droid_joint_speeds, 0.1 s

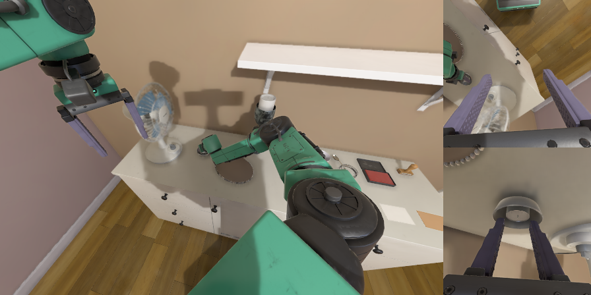R joints 72 50 -119 75 25 -30 96, 617 -348 860, 62 -17 -77, 26 97 0, 39. L joints 125 6 -94 76 124 -98 71, 449 -41 1237, 0 0 -100, 0 100 0, 80. Torso joints 846. Camera 115 -54 1478, 52 -45 -73, -65 -76 0

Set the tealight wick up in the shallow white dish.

[0.34, 0.37, 0.01, 0.66, 0.17, -0.34, -0.26, 0.51, 0.00, 0.00, 0.00, 0.01, 0.00, 0.00, 0.01, 0.00, 0.000]
